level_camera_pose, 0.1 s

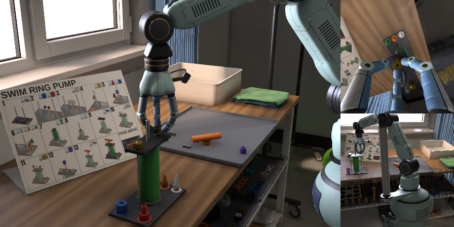R -32 363 963, 0 100 1, 8 1 -100, 21, tips 0 -19 147, 16 9 147, -16 9 147. Base. Camera 565, 0 32 95, 100 0 0
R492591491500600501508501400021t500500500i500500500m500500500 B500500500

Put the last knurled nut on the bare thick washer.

R492591491500600501490501401006t500506498i492495496m508496496
